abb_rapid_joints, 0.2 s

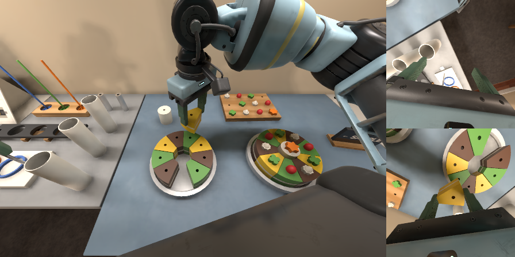R joints 134 29 -83 105 -78 99 -133, 470 -95 128, 1 0 -100, -52 85 0, 59. L joints 150 67 -86 123 117 -108 96, 380 308 194, -1 0 -100, -58 81 0, 110. Torso joints 325. Base. Head -16 50. Camera 214 -21 381, 62 -18 -77, -28 -96 0
T_ROB_R: MoveAbsJ [133.6,28.6,-83.0,105.2,-77.7,98.9,-133.1], vmax, fine, tool0;
T_ROB_R: g_MoveTo 58.9;
T_ROB_L: MoveAbsJ [150.0,67.0,-85.6,122.8,116.7,-108.3,96.4], vmax, fine, tool0;
T_ROB_L: g_MoveTo 110.0;
Set_torso [325.4];
Set_base [0.0,0.0,0.0];
Set_head [-16.1,49.9];

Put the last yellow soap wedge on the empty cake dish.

T_ROB_R: MoveAbsJ [132.8,25.4,-80.0,113.9,-75.4,98.7,-139.9], vmax, fine, tool0;
T_ROB_R: g_MoveTo 53.0;
